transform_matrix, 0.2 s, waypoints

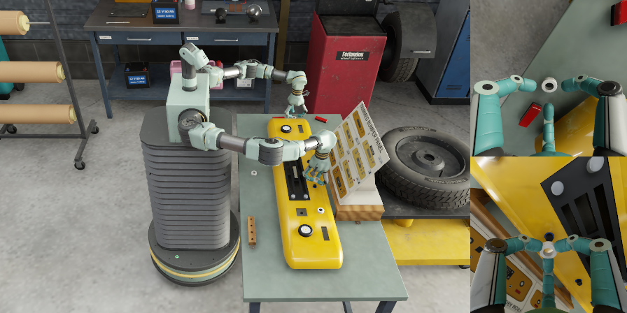R 598 -256 103, 0 0 -100, -51 86 0, 22, tips 0 -19 132, 16 9 131, -17 9 132. L 580 381 18, 0 -1 -100, 93 -37 0, 44, tips 0 30 132, 26 -15 133, -26 -15 132. Base. Camera 202 -1589 1382, 2 76 -65, 100 -1 2
right matrix: -0.860 -0.511 -0.004 0.598 -0.511 0.860 -0.003 -0.256 0.005 0.000 -1.000 0.103; gripper: 0.022; thumb: 0.000 -0.019 0.132; index: 0.016 0.009 0.131; middle: -0.017 0.009 0.132
left matrix: 0.371 0.929 -0.002 0.580 0.929 -0.371 -0.005 0.381 -0.005 0.000 -1.000 0.018; gripper: 0.044; thumb: 0.000 0.030 0.132; index: 0.026 -0.015 0.133; middle: -0.026 -0.015 0.132
base: 0.000 0.000 0.000

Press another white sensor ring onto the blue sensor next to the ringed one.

right matrix: -0.860 -0.511 -0.004 0.598 -0.511 0.860 -0.001 -0.257 0.004 0.001 -1.000 0.102; gripper: 0.007; thumb: 0.000 -0.003 0.120; index: -0.007 -0.001 0.112; middle: 0.004 -0.007 0.112
left matrix: 0.371 0.928 -0.001 0.580 0.928 -0.371 -0.004 0.381 -0.005 0.000 -1.000 0.018; gripper: 0.043; thumb: 0.000 0.030 0.133; index: 0.025 -0.014 0.133
